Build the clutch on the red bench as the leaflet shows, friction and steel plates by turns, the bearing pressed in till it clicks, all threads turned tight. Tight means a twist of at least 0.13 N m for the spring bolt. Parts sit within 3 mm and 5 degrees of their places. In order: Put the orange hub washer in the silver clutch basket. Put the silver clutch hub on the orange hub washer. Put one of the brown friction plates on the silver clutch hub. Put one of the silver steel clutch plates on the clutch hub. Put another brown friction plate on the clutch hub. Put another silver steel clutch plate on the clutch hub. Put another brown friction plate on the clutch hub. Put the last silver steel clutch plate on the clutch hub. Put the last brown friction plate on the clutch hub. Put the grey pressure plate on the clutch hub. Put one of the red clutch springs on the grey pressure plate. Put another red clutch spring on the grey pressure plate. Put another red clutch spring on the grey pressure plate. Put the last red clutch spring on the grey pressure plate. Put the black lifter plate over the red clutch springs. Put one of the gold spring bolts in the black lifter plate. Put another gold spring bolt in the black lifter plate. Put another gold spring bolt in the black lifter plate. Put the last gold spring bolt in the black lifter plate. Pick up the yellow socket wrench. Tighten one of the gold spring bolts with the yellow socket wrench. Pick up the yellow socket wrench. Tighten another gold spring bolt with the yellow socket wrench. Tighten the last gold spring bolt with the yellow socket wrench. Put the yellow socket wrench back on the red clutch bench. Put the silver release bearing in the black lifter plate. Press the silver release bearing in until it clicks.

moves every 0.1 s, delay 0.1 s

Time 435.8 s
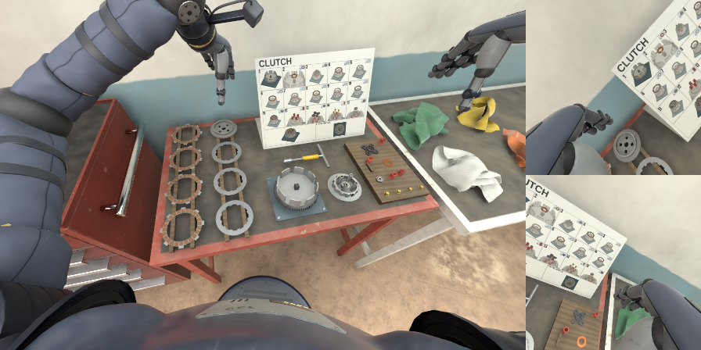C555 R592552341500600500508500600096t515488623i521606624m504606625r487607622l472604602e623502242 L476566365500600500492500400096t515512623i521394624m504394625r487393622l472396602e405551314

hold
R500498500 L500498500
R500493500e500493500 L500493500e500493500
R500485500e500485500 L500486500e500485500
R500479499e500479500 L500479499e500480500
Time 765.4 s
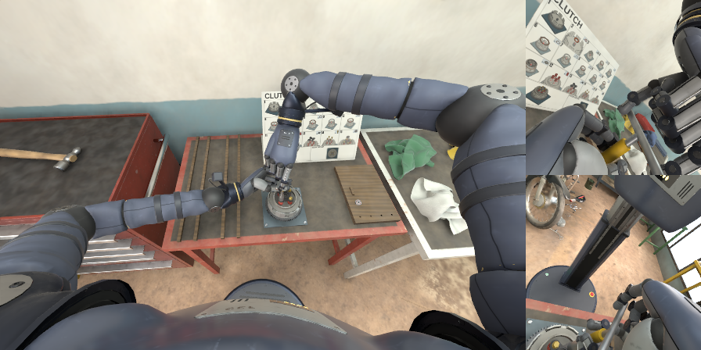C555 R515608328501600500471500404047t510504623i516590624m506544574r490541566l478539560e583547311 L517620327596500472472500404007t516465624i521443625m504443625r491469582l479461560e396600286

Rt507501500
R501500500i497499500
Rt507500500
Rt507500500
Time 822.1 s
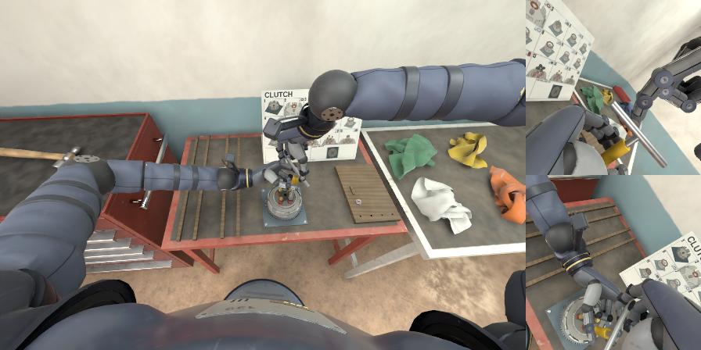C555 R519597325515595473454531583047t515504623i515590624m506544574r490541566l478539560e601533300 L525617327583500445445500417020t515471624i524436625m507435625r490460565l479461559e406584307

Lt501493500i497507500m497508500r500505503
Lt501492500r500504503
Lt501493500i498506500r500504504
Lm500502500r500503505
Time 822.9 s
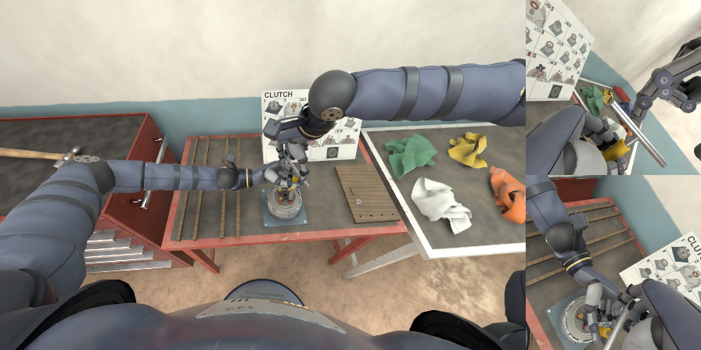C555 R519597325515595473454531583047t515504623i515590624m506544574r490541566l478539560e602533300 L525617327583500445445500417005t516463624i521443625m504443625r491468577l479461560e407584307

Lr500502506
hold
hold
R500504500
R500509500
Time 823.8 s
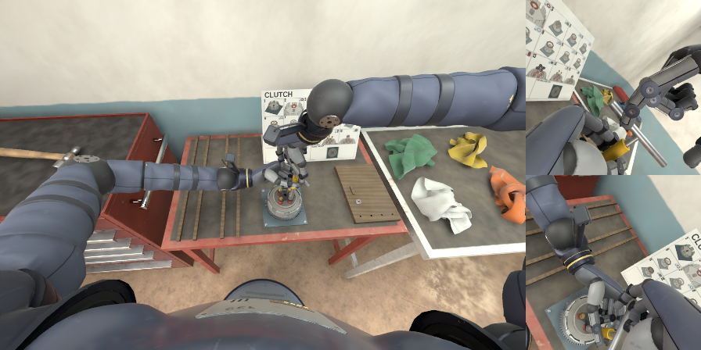C555 R519602325515595473454531583047t515504623i515590624m506544574r490541566l478539560e602536300 L525617327583500445445500417005t516463624i521443625m504443625r491470583l479461560e406584307

R519502513500498500500
R531501514500495500500
R538500505500493500500e529501477
R538499492500493500500 Li500501500
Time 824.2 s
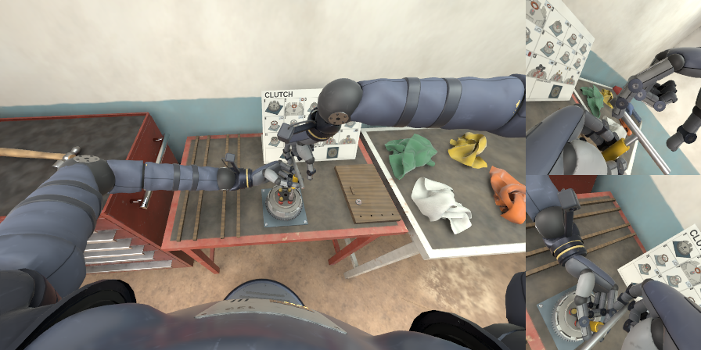C555 R528603330517595474450531581047t515504623i515590624m506544574r490541566l478539560e610538294 L525617327583500445445500417005t516463624i521442626m504443625r491470583l479461560e407584307

R530499477500493500500 L500500499i500502500
R518500467500493500500i499499501 Lt500499500i500503499
R502500465500493500500
R488500468500493500500 Lt499497500
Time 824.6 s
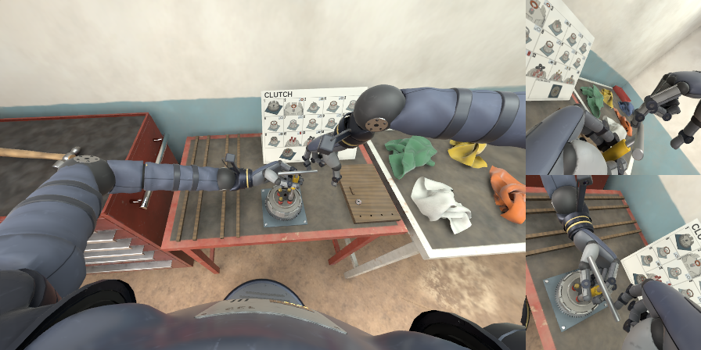C555 R539603320519595476441530575048t515504623i515590624m506544574r490541566l478539560e619539285 L525618327583500445445500417004t516463625i521444625m504443625r491470583l479461560e406584307

R474500477499493499500i500498500 Lt499497499i500499500
R466500488499493499500e474493526 Lt499497499
R464501504500493500500i501499500e470494528 Li500498501
R468501518500493500500
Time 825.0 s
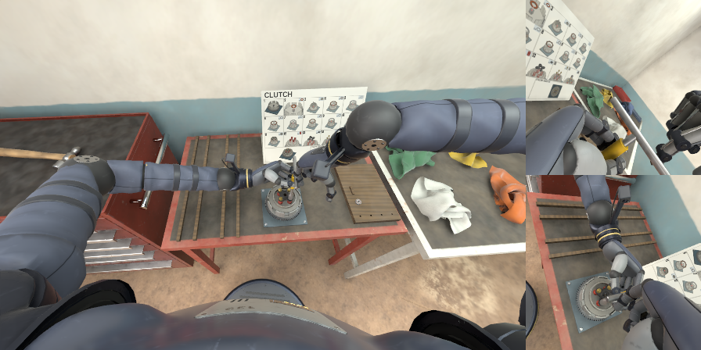C555 R528603312522595478434531569046t515504623i514588624m506544574r490541566l478539560e611537293 L525618327583500445445500417002t515460624i521444625m504443625r491470583l479461560e406584307

R479500530500493500500 Lt500501500
R492500537500494501500i500501499 Lt501502500
R509500537500494501500
R522500532500493500500i500502499 Li500501499r501499500
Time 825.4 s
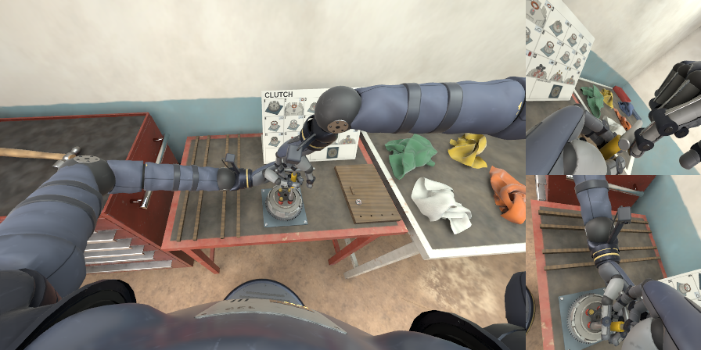C555 R521603325524595480428531562046t515504623i515588624m506544574r490541566l478539560e605539298 L525618327583500445445500417003t515461624i521443626m504443625r491470582l479461560e407584307

R533499521500493500500e519504486
R538499507501493500500i500501500e525502479 Li500503499
R537500491501493500500e527502475 Li499503499
R530500478500493500500
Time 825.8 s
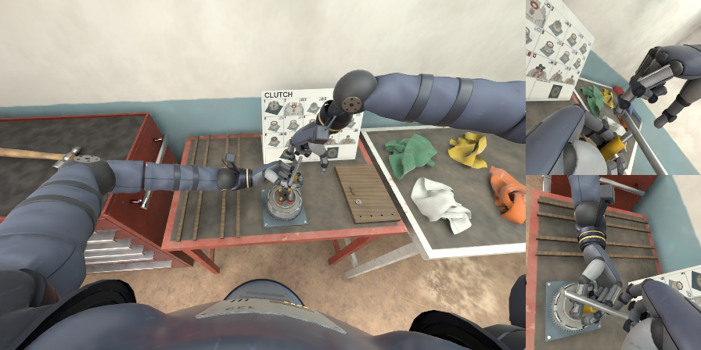C555 R535603332526595483422531554047t515504623i515590623m506544574r490541566l478539560e614540291 L525618327583500445445500417004t515462624i521443625m504443625r492469582l479461560e407584307

R517500469500494500500 Lt500500501
R503500465500494500500i500499501 Lt500499501i500500501
R487500468499493500500i500498501 Li501499502
R474500476499493500500 Lt500497500i502498501
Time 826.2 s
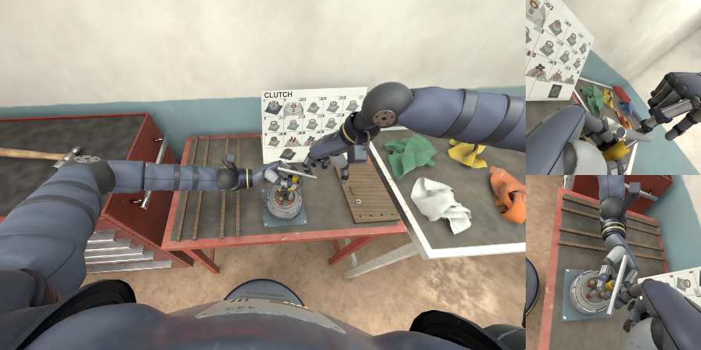C555 R540603319527595486417530546047t515504623i515590624m506544574r490541566l478539560e620541285 L525618327583500445445500417005t515463625i520444625m504443625r492469582l479461560e406584307

R465500489500493499500e479495524 Lt500496499i501499500
R463500503500493500500e470494529 Lt500496498
R468501519499493500500 Lt500498497
R477501530499493500500 Lt500501497
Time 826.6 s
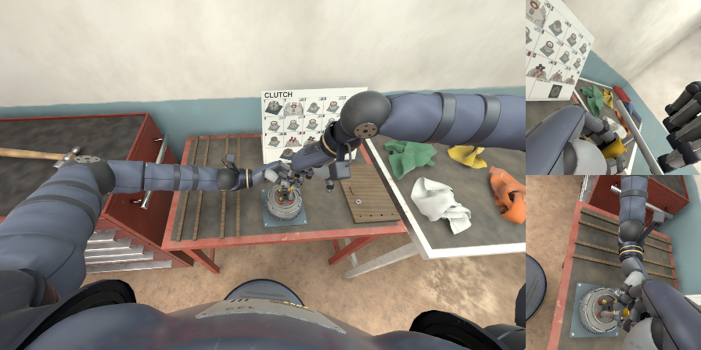C555 R526603316529595489412531537046t515504623i515588625m506544574r490541566l478539560e609540295 L525618327583500445445500417001t515459624i522443626m504443625r492469582l479461560e407584307

R492500537500493500500 Lt500503500
R507500538501493501500i499501499 Lt500503502r499501500
R522500532501494501500 Li499501499
R532499522500494500500 Li499502498
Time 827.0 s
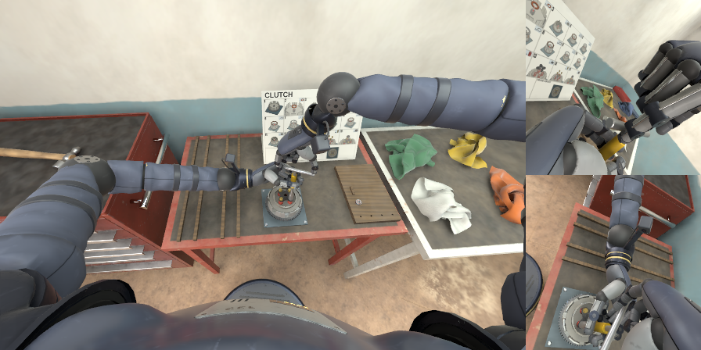C555 R525603331530595491409531527047t515504623i515589624m506544574r490541566l478539560e606543298 L525618327583500445445500417004t515462624i522442626m504443625r491470582l479461560e407584307

R537500507500493500500e521501483 Li498504498
R536500493501493500500 Li499504498
R529500479501493500500 Li500503499
R518500469500493500500i501499500 Li501501501
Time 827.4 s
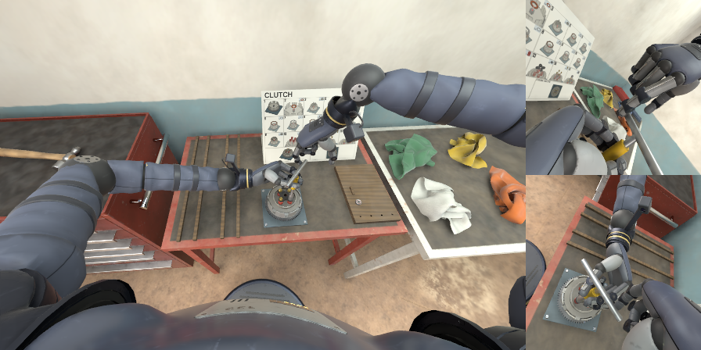C555 R540603333530595495407531518047t515504623i514590623m506544574r490541566l478539560e616544290 L525618327583500445445500417003t515462624i520445624m504443625r491470582l479461560e407584307

R502500465499493499500i501499501 Li502499502
R487500467499494499500 Lt500499500i502498502
R474500477500494500500 Lt500498500i502497501
R465500488500493500500i501500500e479494521 Lt500497500i500499500
